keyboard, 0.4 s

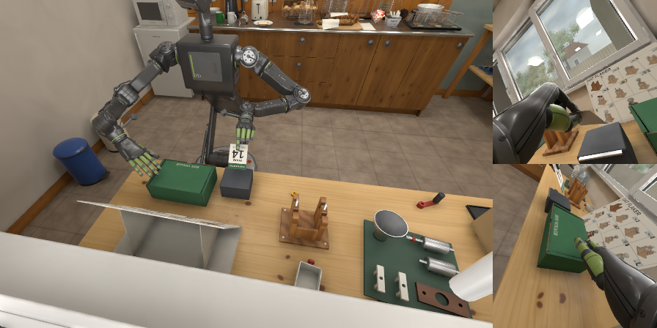R -442 663 656, 8 100 -3, 81 -8 -58, 29, tips 56 104 74, 27 143 97, 4 153 102, -18 144 98, -40 123 85. L -42 582 669, -14 58 -80, -8 80 59, 0, tips 14 -40 124, 18 -49 125, 7 -44 66, -10 -42 59, -21 -41 53. Base. Camera 756, -1 71 70, 100 2 0

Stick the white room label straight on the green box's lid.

L> r4 s1 thumb 1 -5 -3 index 1 3 -2 middle 0 -1 -1 ring 0 -1 -1 little 0 0 -1
